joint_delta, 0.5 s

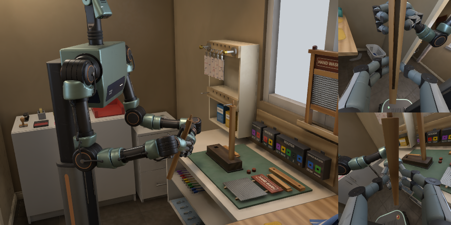R joints -2 5 108 77 -89 38, 418 -38 261, 7 95 -30, 92 -18 -34, 27, tips 0 -21 144, 12 23 146, -12 23 146. L joints 5 -1 82 78 -101 15, 399 8 188, -20 -96 -19, -93 13 33, 15, tips 0 16 144, 12 -16 146, -12 -16 146. Torso joints 866. Base. Camera 629 -1334 803, -19 94 -30, 98 19 -3

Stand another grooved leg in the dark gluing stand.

R489449493455506481509t500493502i500502501m500501500 L500500500500500500485t500465478i500530484m500530484 B500500500
